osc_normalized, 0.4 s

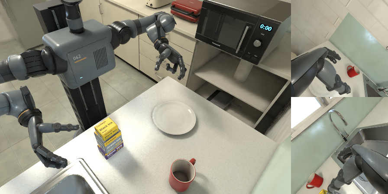R 475 -298 189, 69 65 -32, 64 -75 -15, 92, tips 17 -8 124, 29 101 125, 6 102 125, -17 101 121. L 481 149 226, 48 -82 -31, -81 -55 22, 84, tips 17 3 123, 28 -97 125, 6 -97 125, -13 -40 66. Camera 832 -328 682, -50 49 -72, 69 72 1

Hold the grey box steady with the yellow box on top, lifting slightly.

[-0.005, 0.048, -0.078, -0.167, 0.009, 0.376, -0.92, 0.000, 0.000, 0.000, 0.000, 0.000, 0.000, 0.000, 0.000, 0.000, 0.000, 0.000, 0.000, -0.017, -0.353, -0.271, 0.185, -0.060, -0.319, -0.75, 0.000, 0.000, 0.000, 0.001, 0.006, 0.000, 0.000, 0.000, 0.000, 0.000, 0.000, 0.000]
